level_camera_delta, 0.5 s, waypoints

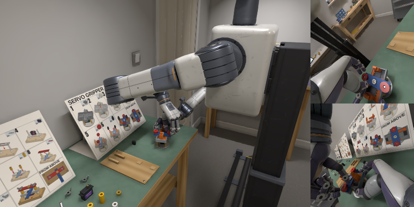R 37 544 907, -16 26 -95, -99 1 16, 47, tips 15 15 124, 24 77 125, 6 77 125, -10 43 56, -22 42 51. L 64 513 855, 0 100 0, -61 0 79, 27, tips 17 -26 124, 24 -69 126, 6 -67 125, -10 -41 59, -22 -40 53. Base. Camera 596, 0 39 92, 100 1 0

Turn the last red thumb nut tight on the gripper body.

R500500500500500500485t500515499i499493499m500495499r500499500l500500500 L499498499500443500501t498501500i500501499m501500500r500501506l501502505 B500500500
